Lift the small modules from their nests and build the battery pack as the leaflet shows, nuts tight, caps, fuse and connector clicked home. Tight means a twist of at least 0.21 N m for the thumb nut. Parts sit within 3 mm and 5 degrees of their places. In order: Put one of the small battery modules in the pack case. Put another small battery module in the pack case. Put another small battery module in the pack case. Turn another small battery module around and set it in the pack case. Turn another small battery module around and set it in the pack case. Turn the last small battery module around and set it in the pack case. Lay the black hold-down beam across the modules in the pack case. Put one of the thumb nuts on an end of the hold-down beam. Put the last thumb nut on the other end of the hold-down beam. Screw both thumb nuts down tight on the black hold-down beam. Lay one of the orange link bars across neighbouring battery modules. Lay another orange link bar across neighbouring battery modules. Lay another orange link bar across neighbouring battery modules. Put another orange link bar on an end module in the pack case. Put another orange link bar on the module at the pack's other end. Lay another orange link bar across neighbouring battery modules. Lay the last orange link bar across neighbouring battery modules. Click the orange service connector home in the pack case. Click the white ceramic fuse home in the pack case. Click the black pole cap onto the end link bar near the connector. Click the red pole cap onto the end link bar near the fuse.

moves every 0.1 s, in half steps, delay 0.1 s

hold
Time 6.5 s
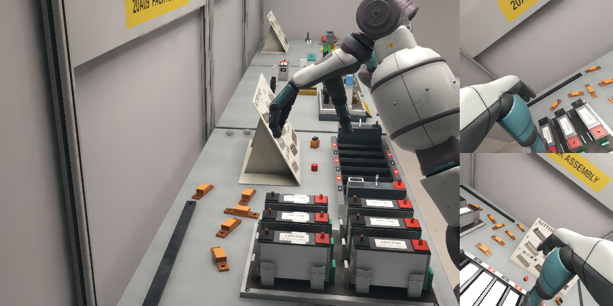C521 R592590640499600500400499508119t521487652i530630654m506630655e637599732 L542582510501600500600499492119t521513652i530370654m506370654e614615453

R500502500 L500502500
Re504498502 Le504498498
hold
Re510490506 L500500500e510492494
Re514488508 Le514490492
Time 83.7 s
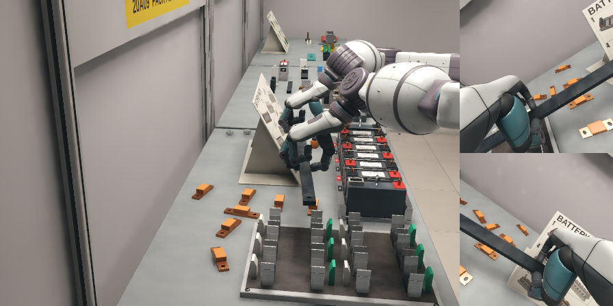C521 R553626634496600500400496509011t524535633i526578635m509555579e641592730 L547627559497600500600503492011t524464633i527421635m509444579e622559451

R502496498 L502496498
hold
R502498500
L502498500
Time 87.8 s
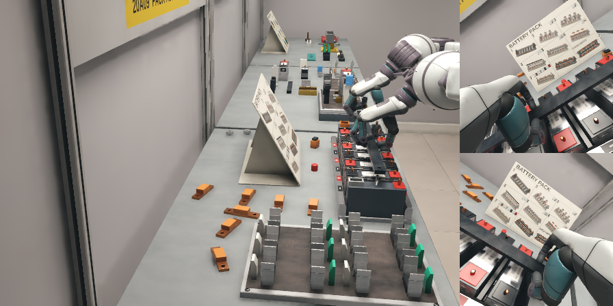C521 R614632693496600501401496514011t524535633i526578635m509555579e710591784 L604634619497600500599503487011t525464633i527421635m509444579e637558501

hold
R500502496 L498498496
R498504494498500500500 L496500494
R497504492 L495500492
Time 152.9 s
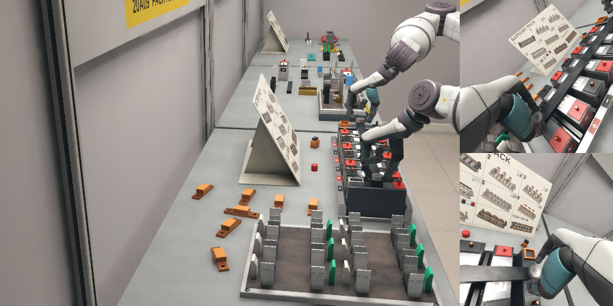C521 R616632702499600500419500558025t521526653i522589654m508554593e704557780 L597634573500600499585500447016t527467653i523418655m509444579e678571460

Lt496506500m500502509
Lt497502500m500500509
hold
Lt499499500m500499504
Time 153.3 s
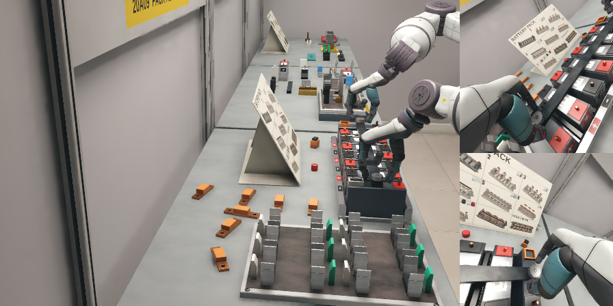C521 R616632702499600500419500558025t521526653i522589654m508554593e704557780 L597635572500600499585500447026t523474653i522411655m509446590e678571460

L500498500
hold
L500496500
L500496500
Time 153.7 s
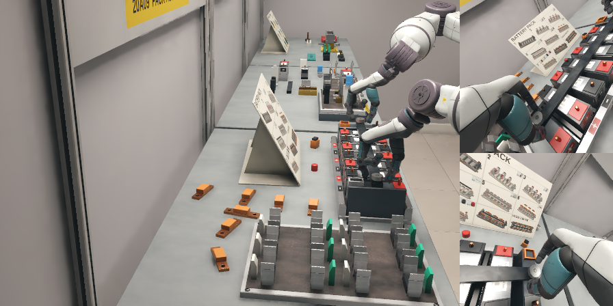C521 R616632702499600500419500558025t521526653i522589654m508554593e704557780 L597634572500600499585500447025t522473653i522410655m509445593e678571460

hold
hold
hold
R497472510500510500500 L498484498
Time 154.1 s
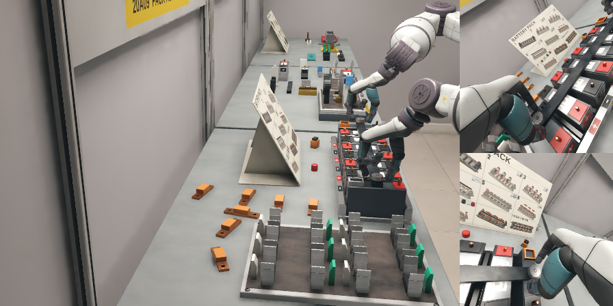C521 R616632702499600500419500558025t521526653i522589654m508554593e704557780 L597634572500600499585500447025t522473653i522410655m509445593e678571460

R490444523500524500500 L494468496500498500500
R478420550500550500500 L473462484500490500500
R466416577500574498500e474458478 L445466468500480500500
R457420592502588498500e466452473 L416470452500470500500
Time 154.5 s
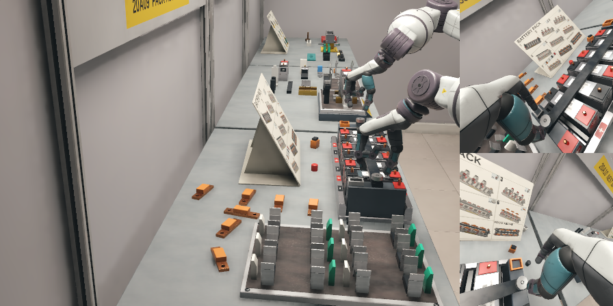C521 R612617712499600499442500582025t521526653i522589654m508554593e702552778 L591627569500600499588500453025t522473653i522410655m509445593e678569460

R455434594502594498500e455462469 L399476444500464500500e477482518
R457446596502596498500e451472468 L395482440498462500500e469482520
R457454596504596498500e449478468 L399482446498464502500e468484523
R459466593504592498500e451472464 L422488458498470502500
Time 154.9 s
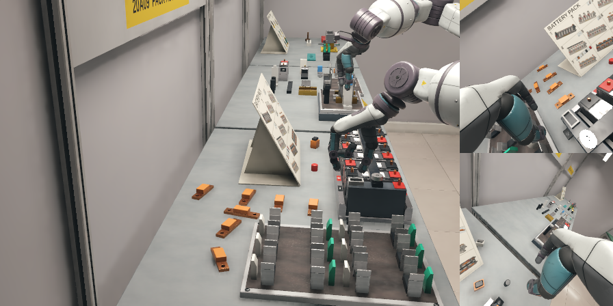C521 R603605732499600498507502600025t521526653i522589654m508554593e694546772 L570622557501600499597499477025t522473653i522410655m509445593e672566464

R463480585504584498500e457458459 L446494470498480502500
R473498564504564500500e467464466 L473498484498490502500
R483512541504542500500e474484478
R494514521502520500500 L502498500
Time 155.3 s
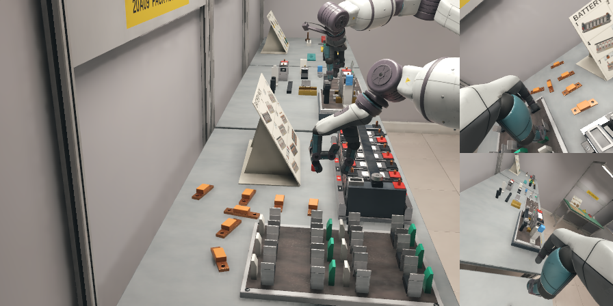C521 R597604746499600499552501585025t521526653i522589654m508554593e687540766 L563621553500600499599500487025t522473653i522410655m509445593e669565466

R499504508502506500500 L502498500
hold
hold
hold
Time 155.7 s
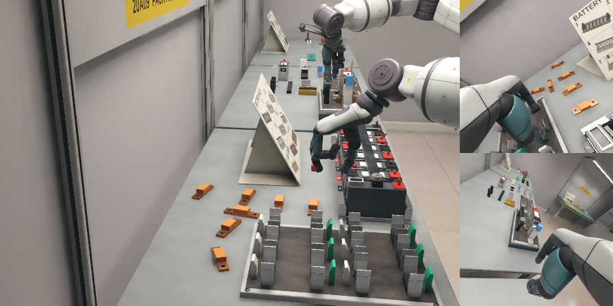C521 R597605747499600500554501584025t521526653i522589654m508554593e686540766 L563621553500600498599500487025t522473653i522410655m509445593e669565466

Lt499504501i500494501m499500505
Lt499517502i502483502m498494527
Lt500529501i505473501m497466552
Lt500531498i508472499m500438551
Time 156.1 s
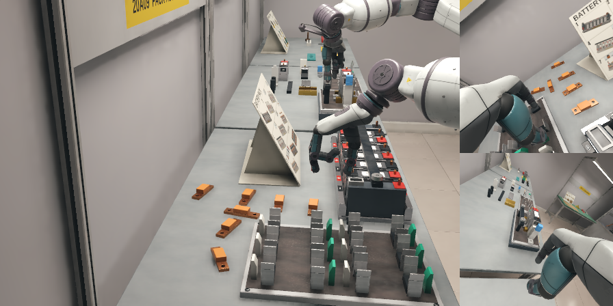C521 R597605747499600500554501584025t521526653i522589654m508554593e686540766 L563621553500600498599500486056t521490656i525392657m507437625e669565466

Lt500524496m502440529
Li506489497m502461508
Lm502481501
hold
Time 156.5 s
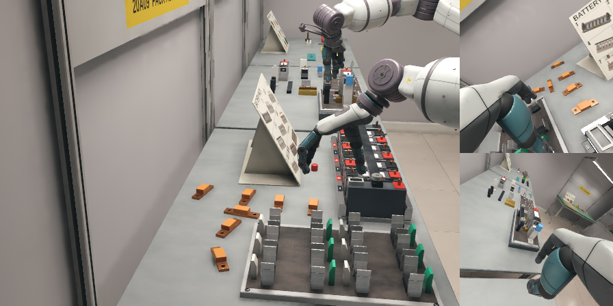C521 R597605747499600500554501584025t521526653i522589654m508554593e686540766 L563621553500600498599500486119t521514652i533375655m509374655e669565466

hold
hold
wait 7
L479492490500494500500t500492501i501499499m500502499
L454484477500490500500t500488501i501503499m500506499
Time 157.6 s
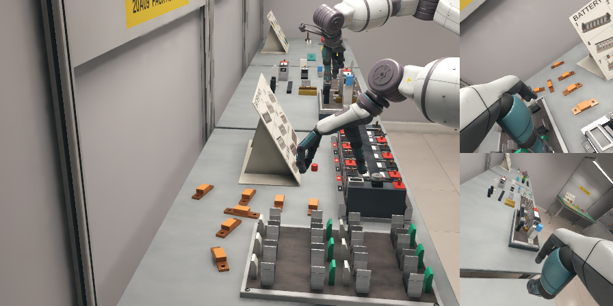C521 R597605747499600500554501584025t521526653i522589654m508554593e686540766 L562621552500600498599500488118t521512652i533377656m509371655e668565466

L419492458500484500500t500487501i500505499m500509500
R498502500 L391508442500478500500t500489500i500506498m500510500e454494534
L377522435502478500500t500490500i500507499m500510500e447496540
L372526432500478500500t500490500i500509500m500510500e441500547
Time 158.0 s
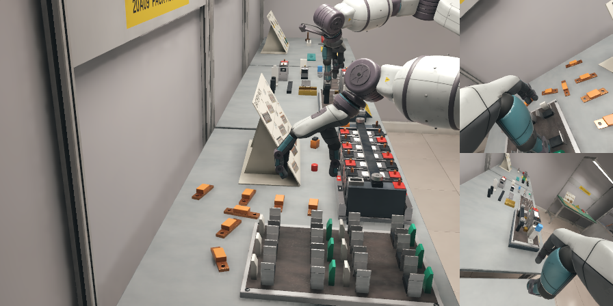C521 R597605747499600500554500584025t521526653i522589654m508554593e686540766 L541621541501600499600499501092t521496653i534385654m509383654e660564473

L374534430500480502500t500489500i500510500m500510500e442506549
L378540431498482502500t500489500i500510500m500511500
L380548431498482502500t500489500i500510500m500511500
L382556433498484504500t500491500i500511500m500511500
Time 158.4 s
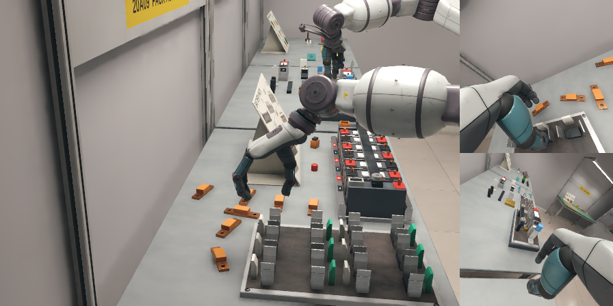C521 R597605747499600500554500584025t521526653i522589654m508554593e686540766 L515629527502600500599498515065t521482653i533398654m509397654e646566485

L391574436498486504500t500492500i500511500m500511500e435538571
L405582445498488504500t500499500i500505500m500505500e441542573
L437578463498490504500t500499500i500505500m500505500e456542556
L466564479t500503500i501500500m499500500e476534532
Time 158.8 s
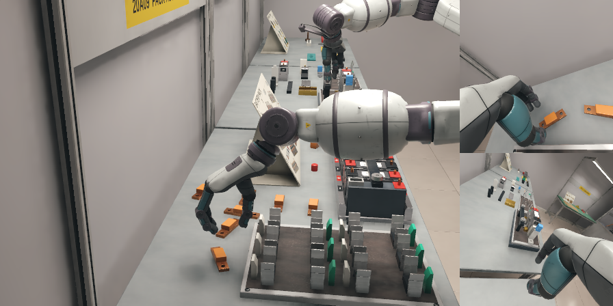C521 R596605747499600500554500584025t521526653i522589654m508554593e686540766 L496644516502600500597498523049t521477653i533408655m509407654e633575500

L489538491t500495500i500503500m500503500
Lt500499500i500501500m500501500
hold
Lt501491499i499505499m500505499
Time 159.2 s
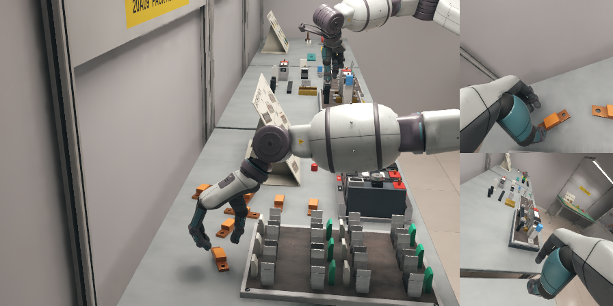C521 R597605747499600500554501584025t521526653i522589654m508554593e686540766 L495649514500600499597500524046t521475653i534410654m509409654e632577501

Lt500499500i500501500m500501500
Lt500497500i500501500m500502500
L498500500t499504501i500497501m500498501
L498500500
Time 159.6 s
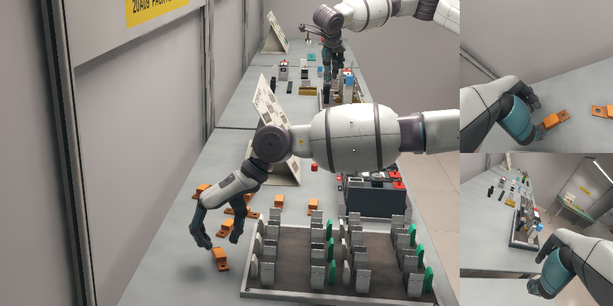C521 R597605747499600500554501584025t521526653i522589654m508554593e686540766 L495649514500600499597500524041t522472653i533411654m509411654e632577501

Lt500502500m500499500
hold
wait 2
L499514510t500499500i500501500
L498528522t500495499i500503499m500502499
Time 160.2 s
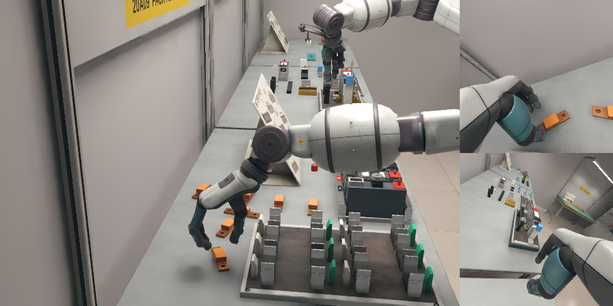C521 R597605747499600500554501584025t521526653i522589654m508554593e686540766 L495649515500600499597500524044t521474653i533410655m509410654e632578502

L496540526t500499500m500501500
L496542520t500498500
L499542512502500500500t500493499i500504500m500503500
L500538504t500500501i500499500m500501500
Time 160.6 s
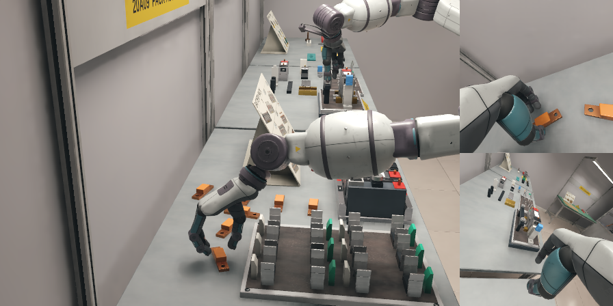C521 R597605747499600500554501584025t521526653i522589654m508554593e686540766 L494657519500600499597500524039t521471653i533413654m509411654e630582504

L500526500t500499500i500502500m500503500
Lt500498500i500503500m500504500
Lt500496500
Li500503500m500504500
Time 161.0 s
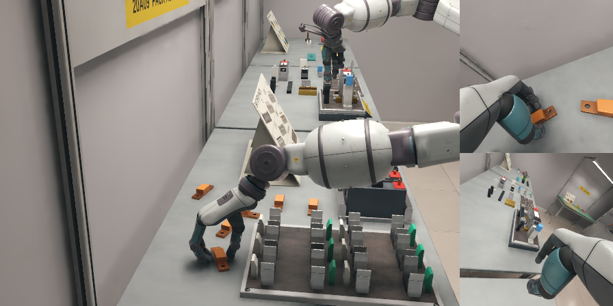C521 R597605747499600500554501584025t521526653i522589654m508554593e686540766 L494661520500600500597500524032t522468653i533416654m509415654e630584505

Lt500497500i500503500m500504500
Lt500496500i500503500m500504500
Li500503500m500504500
Lt500501500i500503500m500504500
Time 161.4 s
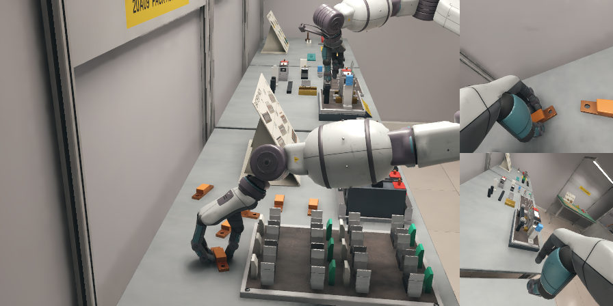C521 R597605747499600500554501584025t521526653i522589654m508554593e686540766 L494661520500600500597500524024t522464653i533420654m509420654e630584505

Li500503500m500499500
Lt500497499i500499500m500501499
Lt501489498i500501500m500503499
Lt501484496i499505498m500507498
L502500498t501484496i499507498m500508497
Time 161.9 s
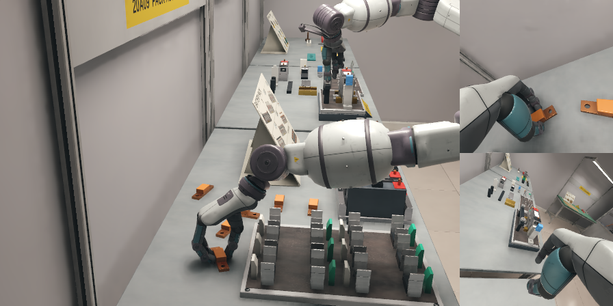C521 R597605747499600500554501584025t521526653i522589654m508554593e686540766 L494661520500600500597500524021t522462653i533421654m509421654e630584505

Li499508498m499509497
Lm499508497
hold
hold
L500480502
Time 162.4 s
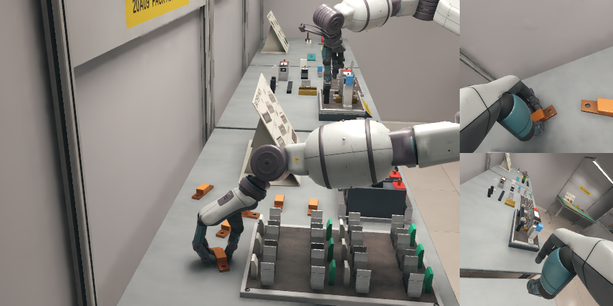C521 R597605747499600500554501584025t521526653i522589654m508554593e686540766 L494661519500600500597500524020t522462653i533421654m509422654e630584504

L504456506e503474492
L514422521500504500500e513452481
L529400542500506500500e522440470
L549396566500508500500
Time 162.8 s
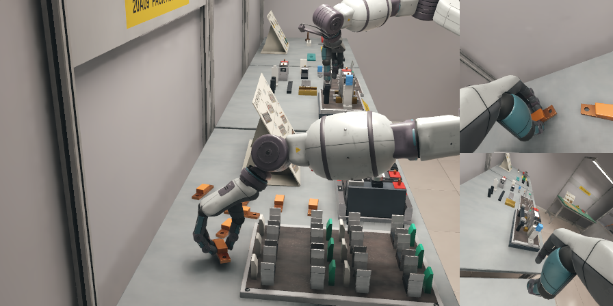C521 R596605747499600500554500584025t521526653i522589654m508554593e686540766 L496651522500600500597500522020t522462653i533421654m509422654e633575500

L565410583500510498500
L578428594500510498500
L584442600500510498500e528462468
L590454601500512498500e526464474
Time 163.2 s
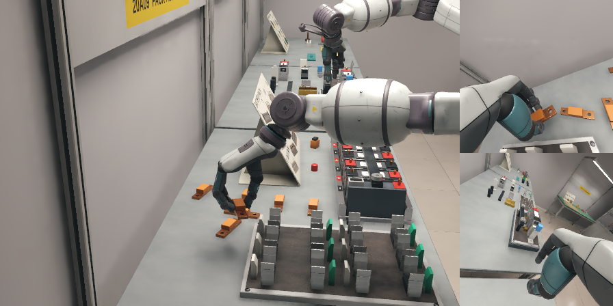C521 R597605747499600500554501584025t521526653i522589654m508554593e686540766 L510634540500600499599501516020t522462653i533421654m509422654e640566492

L594460601502514498500e522470478
L600472599502514498500e521478480
L604476596502512496500e519484482
L606478594500512496500e513484489
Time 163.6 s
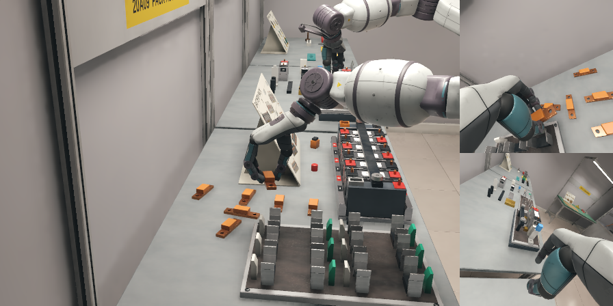C521 R597605747499600500554501584025t521526653i522589654m508554593e686540766 L530626561499600499600501507020t522462653i533421654m509422654e645561487

L609484592500512498500e511486491
L613492589502512498500e508488495
L615496585502512496500e506492496
L617500583500514496500e502490500
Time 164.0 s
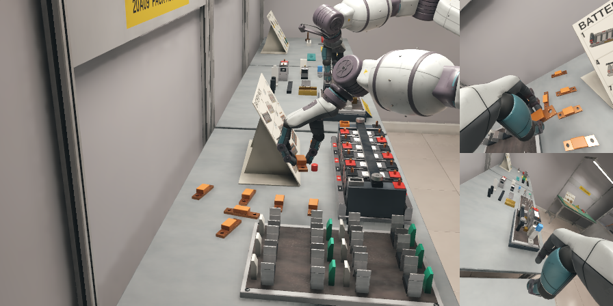C521 R597605747499600500554501584025t521526653i522589654m508554593e686540766 L553624580500600499600500499020t522462653i533421654m509422654e647559485

L619508581500514498500e498492504
L618516577500512498500e494494506
L612522570502510498500e491498511
L584530552502508498500
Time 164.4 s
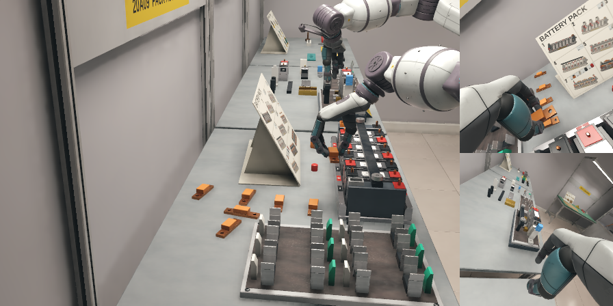C521 R597605747499600500554501584025t521526653i522589654m508554593e686540766 L577626596499600499599500490020t522462653i533421654m509422654e646558487

L552534530500506496500
L523522514
Lt500486496
hold
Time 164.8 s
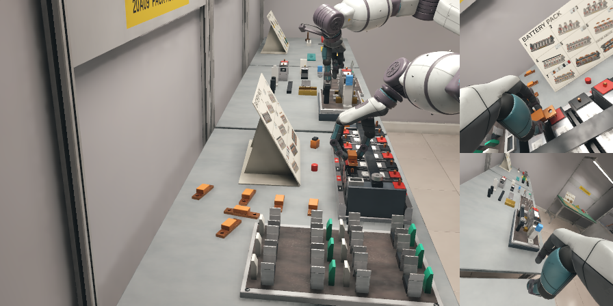C521 R597605747499600500554501584025t521526653i522589654m508554593e686540766 L587631602500600499599499487020t522462653i533421654m509422654e644559488

hold
hold
L500502500502502500500
L500506502
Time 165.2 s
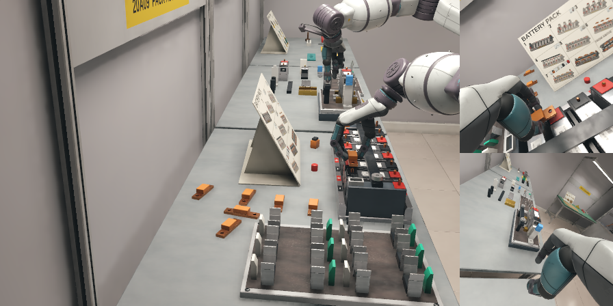C521 R597605747499600500554501584025t521526653i522589654m508554593e686540766 L587631602501600499599499486020t522462653i533422654m509422654e645560488

L500508502500502500500
L500508502
L500510500
L500510500
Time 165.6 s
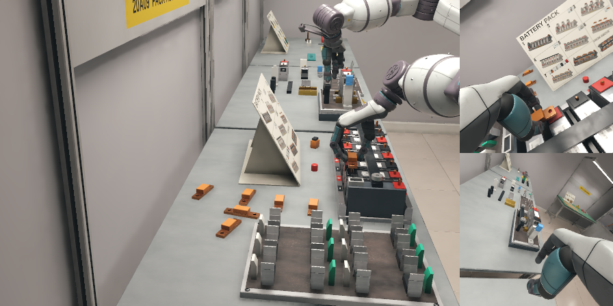C521 R597605747499600500554501584025t521526653i522589654m508554593e686540766 L587633602501600500599499485020t522462653i533422654m509422654e644561488

L500510500
L500510500
L502510500
L502510500
